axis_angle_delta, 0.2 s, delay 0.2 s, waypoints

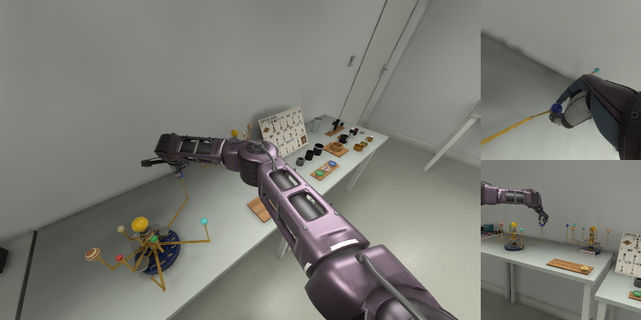R 648 10 193, -7 1 -100, 99 -11 -7, 10, tips 13 22 104, 13 52 105, 6 38 55, -8 34 50, -18 34 45. Base. Camera 131 -34 640, 72 -29 -63, -38 -93 0

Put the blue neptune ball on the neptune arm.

position: 0.0 0.0 -0.1; rotation: 0.09 -0.58 0.81 0.9; gripper: 1.0; thumb: 0.0 -0.1 0.0; index: 0.0 0.1 0.0; middle: 0.0 0.0 0.0; ring: 0.0 -0.1 0.1; little: 0.0 0.0 0.0
base: 0.0 0.0 0.0
